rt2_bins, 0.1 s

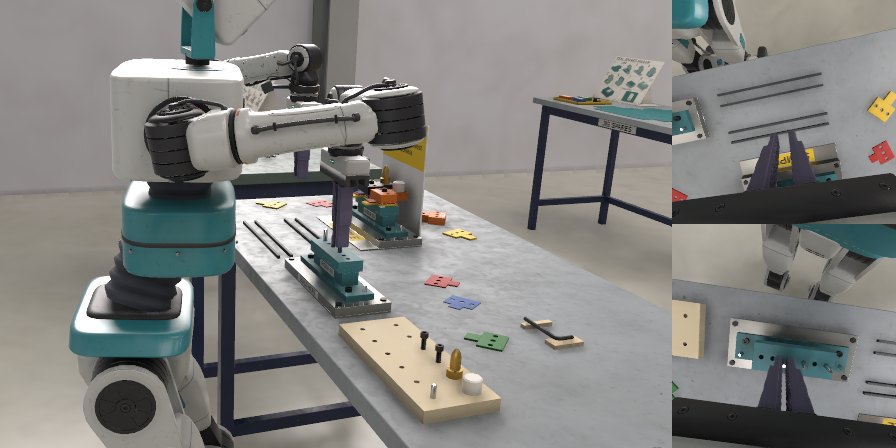R 336 9 105, 0 0 -100, -22 97 0, 7. L 301 380 152, 0 0 -100, -17 98 0, 17. Base. Camera 88 -1388 546, 16 95 -28, 99 -15 5

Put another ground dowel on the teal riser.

0 128 128 128 128 128 128 212 128 128 128 128 128 128 222 128 128 128
